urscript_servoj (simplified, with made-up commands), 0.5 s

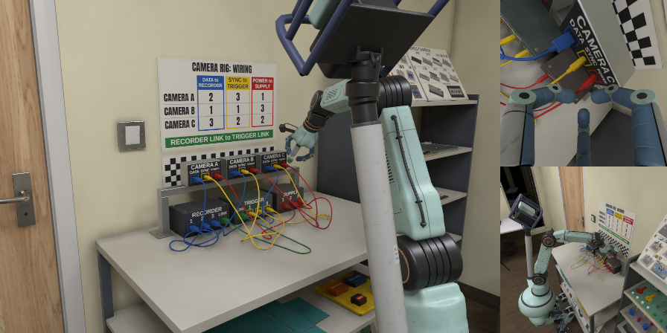R joints 27 5 84 26 48 26, 575 -191 1053, 59 -2 -81, 38 -88 29, 25, tips 0 -21 133, 17 10 133, -18 10 133. Torso joints 91. Base. Camera -403 773 1296, 77 -61 -20, -62 -79 0
servoj([0.4631, 0.0905, 1.4576, 0.4462, 0.8393, 0.4503])
rq_move(210)
set_thumb([0.000, -0.021, 0.133])
set_index([0.017, 0.010, 0.133])
set_middle([-0.018, 0.010, 0.133])
set_torso([0.091])
set_base([0.000, 0.000, 0.0000])

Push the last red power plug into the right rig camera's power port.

servoj([0.4326, -0.0550, 1.5298, 0.5068, 1.0072, 0.2463])
rq_move(4)
set_thumb([0.000, -0.080, 0.147])
set_index([0.069, 0.040, 0.147])
set_middle([-0.069, 0.040, 0.147])
